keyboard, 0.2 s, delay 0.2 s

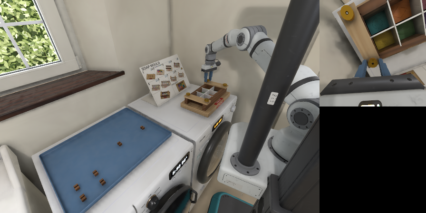R 341 465 1060, 0 100 -1, -89 -1 -46, 34. Base. Camera 1424, -4 54 84, 100 7 0

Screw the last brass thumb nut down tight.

> d1 q22
